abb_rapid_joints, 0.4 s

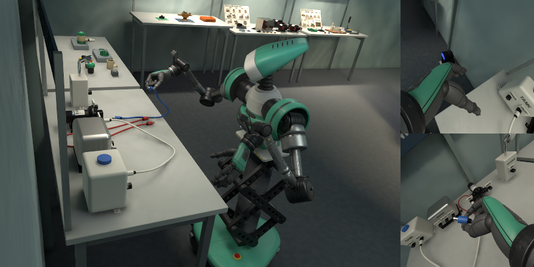R joints 14 51 23 129 60 -73 89, 508 -301 256, 52 72 -46, 76 -64 -15, 5, tips 14 34 124, 16 62 125, 7 45 62, -10 43 56, -22 42 51. L joints 18 47 23 134 39 -101 105, 480 372 227, 68 -42 -61, -33 -91 26, 96, tips 15 12 123, 21 -106 124, 4 -106 125, -13 -107 122, -28 -104 102. Torso joints 234. Base. Camera 1034 1265 918, -42 -78 -47, -91 40 13
T_ROB_R: MoveAbsJ [14.0,51.0,23.4,129.4,59.6,-73.2,89.2], vmax, fine, tool0;
T_ROB_R: g_MoveTo 5.0;
T_ROB_R: Set_thumb [13.7,33.5,123.6];
T_ROB_R: Set_index [16.0,62.1,125.0];
T_ROB_R: Set_middle [6.6,45.0,62.4];
T_ROB_R: Set_ring [-10.3,42.9,56.0];
T_ROB_R: Set_little [-21.9,41.8,50.7];
T_ROB_L: MoveAbsJ [18.5,46.7,22.7,134.0,38.7,-100.8,105.4], vmax, fine, tool0;
T_ROB_L: g_MoveTo 96.0;
T_ROB_L: Set_thumb [15.1,12.0,123.1];
T_ROB_L: Set_index [21.1,-105.7,124.2];
T_ROB_L: Set_middle [4.0,-106.2,125.3];
T_ROB_L: Set_ring [-12.6,-106.9,121.5];
T_ROB_L: Set_little [-28.1,-104.4,102.2];
Set_torso [234.1];
Set_base [0.0,0.0,0.0];

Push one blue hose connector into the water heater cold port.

T_ROB_R: MoveAbsJ [37.6,51.9,-7.1,132.5,44.6,-80.1,113.8], vmax, fine, tool0;
T_ROB_R: g_MoveTo 0.0;
T_ROB_R: Set_thumb [19.7,68.4,106.7];
T_ROB_R: Set_index [22.3,27.2,106.0];
T_ROB_R: Set_middle [6.5,44.8,63.2];
T_ROB_R: Set_ring [-10.4,43.2,55.8];
T_ROB_R: Set_little [-21.3,40.9,51.1];
T_ROB_L: MoveAbsJ [18.4,46.7,22.8,134.0,38.7,-100.7,105.3], vmax, fine, tool0;
Set_base [0.0,0.1,0.0];
